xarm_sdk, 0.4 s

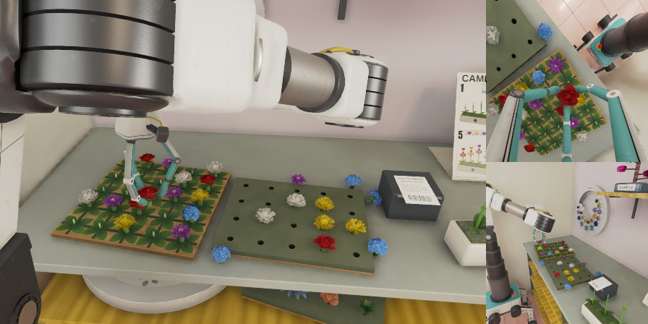R 382 -82 131, 0 0 -100, -32 95 0, 33, tips 0 -23 199, 20 12 199, -20 11 199. Base. Camera -250 -329 604, 85 7 -52, 9 -100 1
arm.set_servo_cartesian([381.8, -81.7, 130.5, -179.9, 0.2, -161.1])
arm.set_gripper_position(162)
arm.move_thumb(0.0, -23.0, 199.4)
arm.move_index(20.1, 11.9, 199.5)
arm.move_middle(-20.0, 11.2, 199.3)
base.move(0.0, 0.0, 0.0)

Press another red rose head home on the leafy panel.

arm.set_servo_cartesian([380.9, -81.3, 76.0, -179.9, 0.1, -161.1])
arm.set_gripper_position(161)
arm.move_thumb(0.0, -22.9, 199.4)
arm.move_index(20.2, 12.0, 199.5)
arm.move_middle(-20.5, 11.7, 199.4)
